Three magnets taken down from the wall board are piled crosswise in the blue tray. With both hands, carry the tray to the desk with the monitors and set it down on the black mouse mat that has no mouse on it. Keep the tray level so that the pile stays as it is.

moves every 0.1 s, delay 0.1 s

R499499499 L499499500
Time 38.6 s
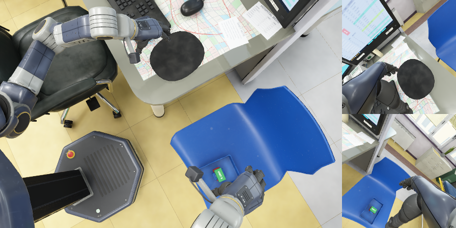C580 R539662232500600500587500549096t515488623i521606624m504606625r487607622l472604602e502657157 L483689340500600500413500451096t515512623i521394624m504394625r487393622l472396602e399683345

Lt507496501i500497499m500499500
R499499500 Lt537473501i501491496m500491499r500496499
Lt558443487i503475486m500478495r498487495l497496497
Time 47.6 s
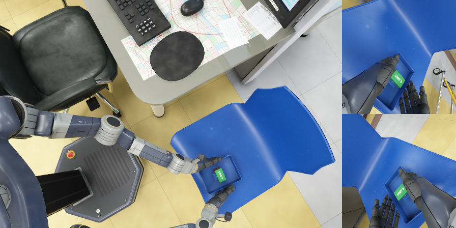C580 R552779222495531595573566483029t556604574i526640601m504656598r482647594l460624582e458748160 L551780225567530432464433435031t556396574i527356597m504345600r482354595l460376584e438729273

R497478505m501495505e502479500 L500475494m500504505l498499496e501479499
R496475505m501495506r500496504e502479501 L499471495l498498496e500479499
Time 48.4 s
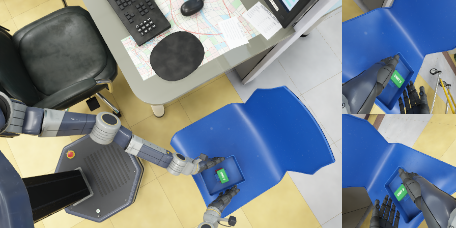C580 R552765222495531595573566482029t556604574i526640601m505654600r482646595l459624583e458733160 L551766225567530432464433435031t556396574i527356597m505344599r482353595l458373578e438714273

Rm500494506r501493508l501499501 Lm500507508r500508508l502504507
R496498505m500494507r500494507l501498502 Lm500505506r500508509
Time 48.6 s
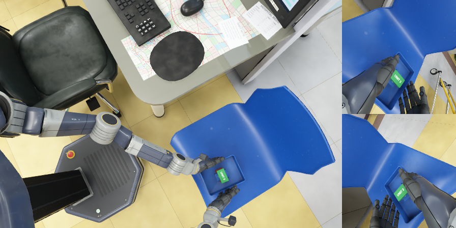C580 R552765222495531595573566482028t556604574i526641601m505654601r483646596l460623584e458733160 L551766225567530432464433435031t556396574i527356597m505345600r483353595l459374581e438715273

Rm500496505r500493507l501498502 Lm500506506r500507508l501503504
Rm500495506 Lm500506506r500508508
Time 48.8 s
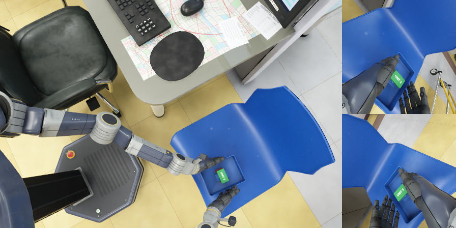C580 R552765222496531595573566482028t556604574i526641601m505654601r483646597l460623584e457733160 L551766225567530432464433435031t556396574i527356597m505346601r483354596l460375583e438715273

R496498506m500494507r500494507 L499494493r500507508
R495494506503498501500r500493507l500498503 L499490493m499506507r500507507
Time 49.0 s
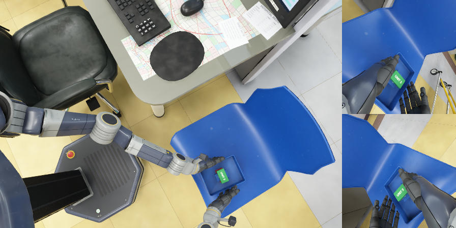C580 R552765222496531595573566482028t556604574i526641601m505654601r483646597l460623584e457733160 L551766225567530432464433435030t556396574i527356597m505346601r483355597l460376584e438715273

R495489506 L499485492r500508508l501502502
R495479506504497500500r500494506 L499476492498501497500r500507507
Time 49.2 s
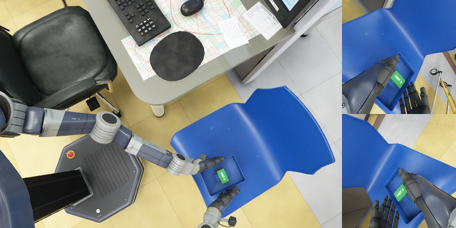C580 R552763222496531595573565482028t556604574i526641601m505653602r483645597l460623585e457733160 L551764225567530432464433435030t556396574i527356597m504346602r483355597l460376584e438715274

R494469506504496500500r500494507l500499502 L498466492r500508508l501502502
R494458508504496501500 L498455493497500497500m500506505l500502502
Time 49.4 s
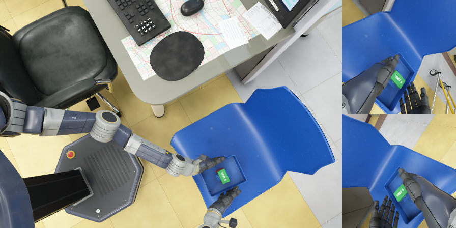C580 R552757221495531595574565483028t556604574i526641601m505654602r482645597l460623585e458733159 L551758225568530433464434434030t556396574i527356597m504347602r483355597l460377584e437716276

R494450510504496501500m500494506r500493507e513491491 L497446495497500497500
R493447512504495500500r500494506l500499501e515489489 L497443497498500497500l501502503
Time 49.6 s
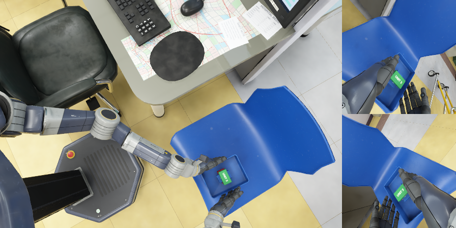C580 R552746222494530595575565484028t556604574i526641601m505653602r482645597l460623585e460731157 L550747226569530435465435433030t556396574i527356597m505347602r483355598l460377585e437716278

R491447514504495500500r500494506l500498502 L496443499498500497500l501502503e505493511
R490447517503495501500r500494507 L495444503497500497500m499505505l501502502e505492512
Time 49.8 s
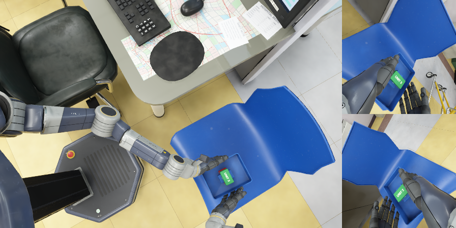C580 R551735223493530595576564486028t556604574i526641601m505653602r482645597l460623585e463729154 L549735227571531436466436431030t556396574i527356597m505348602r483356598l460377585e438714281

R489447521503495501500m499495506r500493507l500499500 L494445508496500497500l501502502e505492512
R487449527503495501500l501499501 L492447513497500497500m499504505e503493513
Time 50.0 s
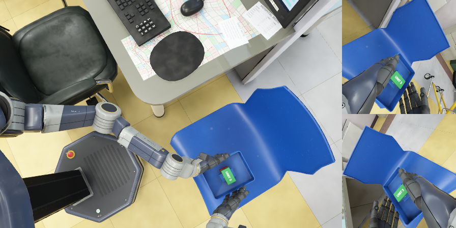C580 R549723226491530595576564487028t556604574i526641601m505653602r482645597l460623585e468725152 L548724230572530438467436431030t556396574i527356597m504348602r482356598l460378585e439712284

R485453531503495502500r500494506l501498502 L489450517497500498500r500506506e502494515
R482457536503495502500m499495505r500493507 L487455523497500498500m499505506e500496517
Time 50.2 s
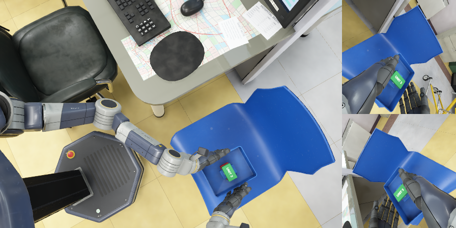C580 R547713232489530595576564488028t556604574i526641601m504654602r482645597l460623584e473721152 L546714235573530439468436430030t556396574i527356597m504347602r482356598l460377585e440711287

R480461541503495502500 L486459528e497498519
R479465545503495501500 L484464532497500497500r500506507e494500521
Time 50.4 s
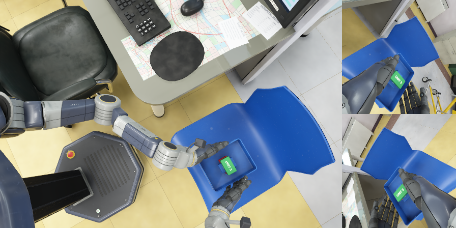C580 R544705239487530594576564489028t556604574i526641601m504654602r482645597l460623585e479717153 L543705243574530440469436430030t556396574i527356597m504347603r482355598l460377585e439710291

R478470548504495501500l500498503 L483470535m500505505e491502522
R476476551503495502500m500495506 L482475537497500498500e488504522
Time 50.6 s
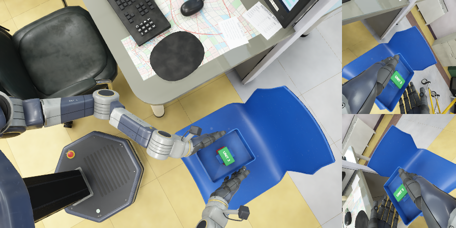C580 R540699248486530594577564491028t556604574i526641601m504654602r482645597l460623585e484714156 L539699252575530441470436429030t556396574i527356597m504347602r482355598l460377585e438710296

R475479552503495502500 L481479539497500498500r500506506e486506521
R474483553503495501500m500494506l500498502 L480483540497500498500m500504505e484508521
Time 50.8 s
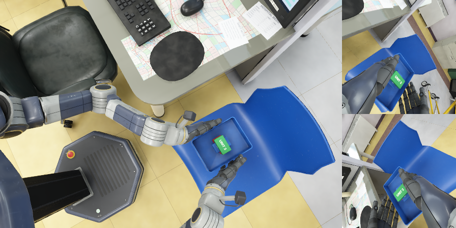C580 R536694258484530594577564493028t556604574i526641600m504654602r482645597l460623585e489710161 L535694262577530443472436429030t556396574i527356597m504347602r482355598l460377585e435711301

R474486554503495501500m500495505l500499501 L480486541497500498500e482508521
R474488555503495502500 L480488542497500498500e481508519
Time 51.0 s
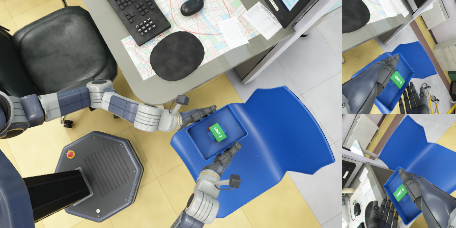C580 R532692269482531593577563494028t556604574i526641600m504653602r482645597l460623585e493707167 L530692272578529444473436428030t556396574i527356597m504347602r482355597l460377585e432712306

R473491555503496502500m500495506l501498502 L480490542497500497500m500504505e480509518
R473493554503496501500m500494506r500493508 L480493542497500497500m500504504e478509517
